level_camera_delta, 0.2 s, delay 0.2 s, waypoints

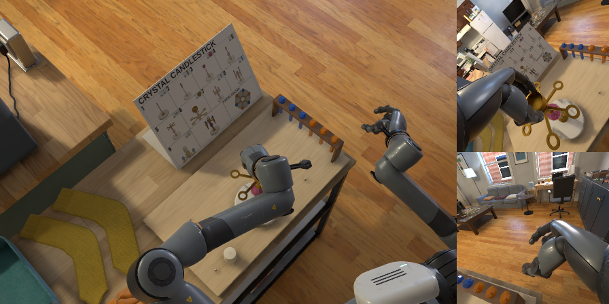R 383 1213 745, -48 72 50, 72 0 69, 29, tips 17 15 124, 26 78 125, 6 43 74, -13 41 66. L 41 1165 561, 1 100 -1, 42 -2 -91, 41, tips 17 -16 124, 26 -73 125, 6 -73 125, -13 -42 57. Camera 2229, -3 88 47, 100 4 0

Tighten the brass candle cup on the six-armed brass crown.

R500501501500500500499t500500500i500500500m500500500r500500499 L501499499502592499486t500486498i499506499m500506499r500501501
